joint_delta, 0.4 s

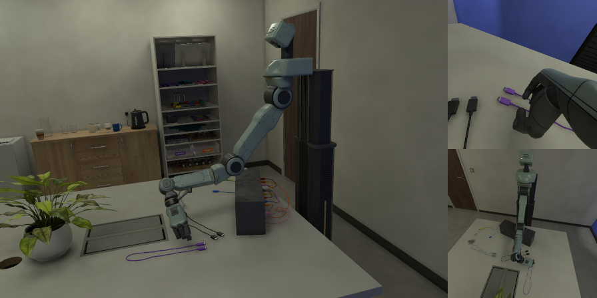R joints -5 34 53 40 -95 -74, 599 184 792, -29 3 -96, 8 100 1, 12, tips 22 34 129, 23 79 131, 8 52 89, -13 48 79. Torso joints 662. Base. Camera 736 1588 1574, -22 -94 -26, -97 24 -5

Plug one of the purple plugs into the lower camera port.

R496503486498504488499t500500500i500498499m499500499r500500500 B500500500
